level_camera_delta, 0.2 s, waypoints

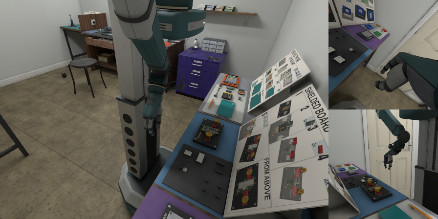R -19 416 448, 12 99 -8, -47 -1 -88, 15, tips 15 26 124, 15 68 126, 6 43 75. Base. Camera 483, 2 58 81, 100 -4 0

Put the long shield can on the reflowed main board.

R500500500500500500499t500500500i500500500m500500500 B501500505
